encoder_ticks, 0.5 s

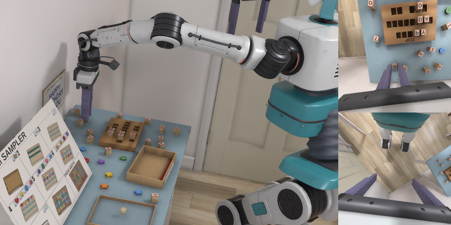R joints 123 9 -89 88 -57 97 -99, 372 20 294, 0 0 -100, 0 100 0, 128. L joints -62 120 27 60 124 -66 34, 466 597 27, 0 0 -100, -76 65 0, 23. Torso joints 208. Base. Camera -838 1317 817, 69 -57 -45, -58 -80 12
3451,2151,1031,3048,1397,3147,921,128,1340,3411,2353,2725,3454,1297,2433,23,208,0,0,2048

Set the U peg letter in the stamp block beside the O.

3450,2152,1031,3050,1397,3146,922,128,1347,3412,2348,2726,3456,1294,2433,0,208,0,0,2048
